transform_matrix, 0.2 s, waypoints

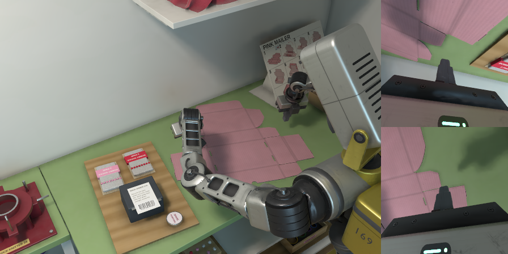R 558 -287 89, 23 -8 -97, -33 -94 0, 0. L 694 114 90, 55 -19 -81, 17 98 -11, 0. Base. Camera -321 689 1060, 67 -40 -63, -52 -85 -2
right matrix: 0.916 -0.328 0.231 0.558 -0.318 -0.945 -0.081 -0.287 0.245 0.001 -0.970 0.089; gripper: 0.000
left matrix: -0.817 0.170 0.551 0.694 0.076 0.979 -0.189 0.114 -0.571 -0.113 -0.813 0.090; gripper: 0.000
base: 0.000 0.000 0.000

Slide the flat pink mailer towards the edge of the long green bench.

right matrix: 0.916 -0.328 0.231 0.561 -0.318 -0.945 -0.081 -0.289 0.245 0.001 -0.970 0.066
left matrix: -0.817 0.170 0.551 0.697 0.076 0.979 -0.189 0.115 -0.572 -0.113 -0.813 0.068
